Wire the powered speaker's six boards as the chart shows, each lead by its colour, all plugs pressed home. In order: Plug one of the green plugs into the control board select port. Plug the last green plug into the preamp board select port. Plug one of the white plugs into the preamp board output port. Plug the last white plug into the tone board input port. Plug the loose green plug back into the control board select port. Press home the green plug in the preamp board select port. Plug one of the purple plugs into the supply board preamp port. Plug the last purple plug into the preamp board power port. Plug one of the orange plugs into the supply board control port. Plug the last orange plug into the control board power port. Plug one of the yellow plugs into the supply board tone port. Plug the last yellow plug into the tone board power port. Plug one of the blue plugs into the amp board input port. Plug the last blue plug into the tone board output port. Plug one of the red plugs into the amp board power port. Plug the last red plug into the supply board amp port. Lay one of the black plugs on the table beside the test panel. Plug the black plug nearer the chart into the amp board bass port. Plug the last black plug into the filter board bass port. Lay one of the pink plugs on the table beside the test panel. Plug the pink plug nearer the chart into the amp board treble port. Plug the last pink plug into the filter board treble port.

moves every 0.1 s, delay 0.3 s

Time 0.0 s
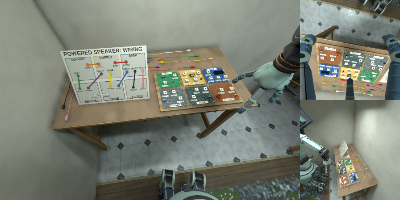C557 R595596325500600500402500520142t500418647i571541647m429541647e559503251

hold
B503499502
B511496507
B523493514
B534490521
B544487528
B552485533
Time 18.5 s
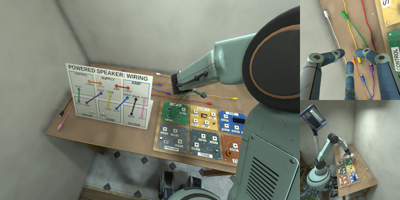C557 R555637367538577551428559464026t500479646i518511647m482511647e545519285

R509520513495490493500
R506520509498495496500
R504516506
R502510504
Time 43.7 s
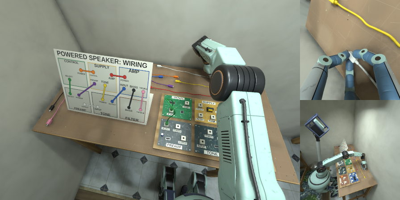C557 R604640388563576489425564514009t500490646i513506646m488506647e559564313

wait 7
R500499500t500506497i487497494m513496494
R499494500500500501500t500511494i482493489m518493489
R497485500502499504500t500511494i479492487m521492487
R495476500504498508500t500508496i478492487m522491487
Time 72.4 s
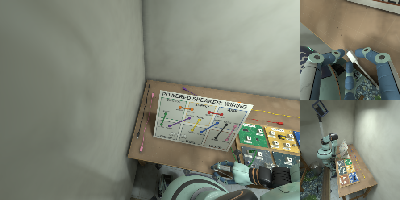C557 R585679269439577521572564474026t500479646i518509646m482509646e628544264

R499502501i496499500
R499503501t500505500i496499500m504498500
Rt500505500i496499500m504498500
R500502501t500505500i501502501m499501501
Rt500505500
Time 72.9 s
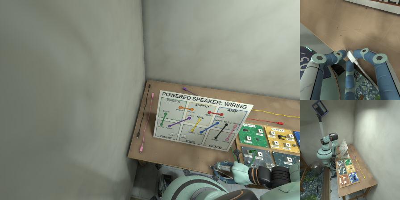C557 R584679269439577521572564474015t500484646i514507646m486507646e628545264

Rt500501500i500502501m501502500
Rt500502498i495499499m506499498
Rt500505497i491497497m510496496
Ri492497496
Rm509497496
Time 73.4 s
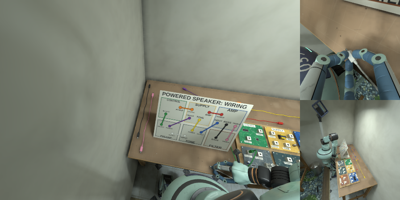C557 R584680269439577521572564474011t500488647i514506646m486506646e628545264

hold
hold
R500497500t500506497i490497495m511497495
R501492501t500510495i484494492m516493491
R504483501498501499500t500510494i481492489m519492488
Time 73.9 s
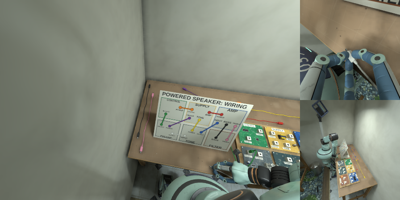C557 R584680269439577521572564474009t500489646i513505645m488505646e628545264

R508474500496503499500m519492488
R512464501493504499500t500505497i480493488m520492488
R515457502490505499500
R516452502488506499500m520493488
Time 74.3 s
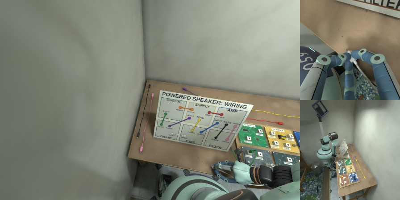C557 R586674269440578520572563472004t500495643i512504645m489504645e623537263

R516449502487507499500
R518447502487507498500i479494488m520494488
R519448501486508498500t500504498
R523452502485509497500
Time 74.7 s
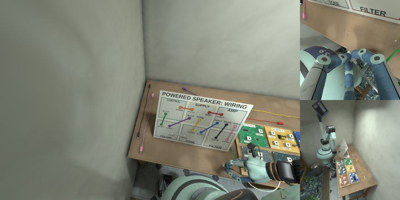C557 R592655270444582513571556457004t500495643i512504645m489504645e604517259

R528457503483510496500
R534465503480513495500i478495487m521495488
R540473503477515493500
R546480503475517491500t500503499
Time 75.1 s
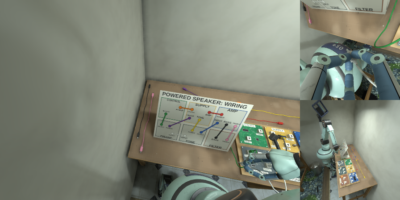C557 R602633270449586502566541437004t500495643i512504645m489504645e586507254

R551484503474518489500i479496488
R552487503474519486500
R552489503474519484500
R553489503476519483500i478496487m522496487
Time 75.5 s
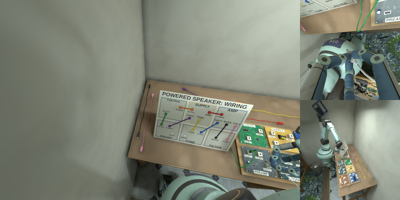C557 R620622271458589483551507414004t500495643i512505645m489504645e588509257

R554489502476518482500t500502499
R554491502477517481500m521496488
R551496503479516480500
R543506502483513483500t500501500
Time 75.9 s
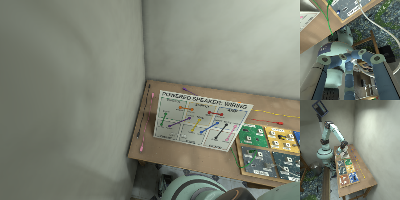C557 R644616271471587460521465409004t500495643i512505645m489504645e598516264

R534516501487509486500
R523529500492505491500
R514539500496503495500m522497488
R507546500498501497500t500501500
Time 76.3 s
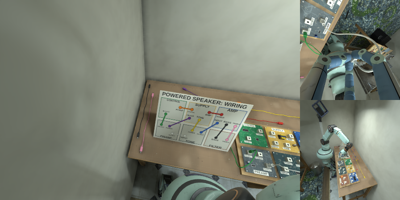C557 R664616271481579442489439421004t500494644i512505645m489504645e610528272

R503549500i477496487
R500548500t501500500
R500546499
R500543499
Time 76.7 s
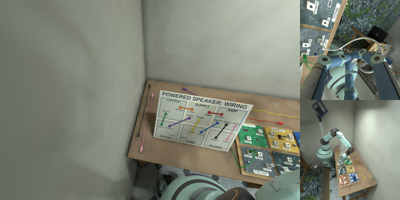C557 R670633271484576437481435426004t500495644i512505645m489504645e617539276

R501538499t500499500i477497486m522497487
R500531500
R498524501i477496486
R498516501
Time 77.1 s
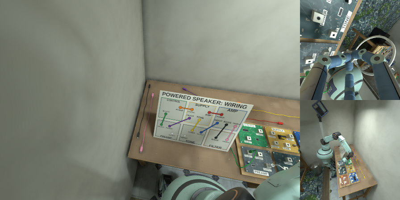C557 R670653271484576437481435426004t500494644i512505645m489504645e623549279

R499510501m523497487
R500505500
hold
hold
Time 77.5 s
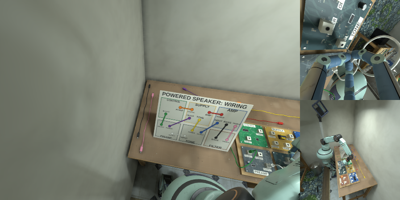C557 R670662271484576437481435426005t500493644i512505645m489504645e625554281

hold
hold
R500501500502497502500
R499502500504494504500
R499502500505493505500
